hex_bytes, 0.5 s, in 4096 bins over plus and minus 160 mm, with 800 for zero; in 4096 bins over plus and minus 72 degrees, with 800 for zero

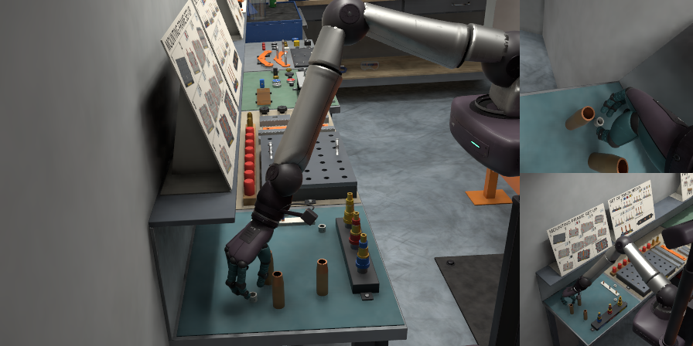R -56 718 914, 0 100 0, -76 0 -65, 28, tips 15 25 124, 24 68 125, 6 68 125, -10 40 66, -21 39 59. Base. Camera 753, -3 45 89, 100 6 0

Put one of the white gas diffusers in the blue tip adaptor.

80B7FD8D4800800800B60800800800800800800800800800800800800800800800800800800
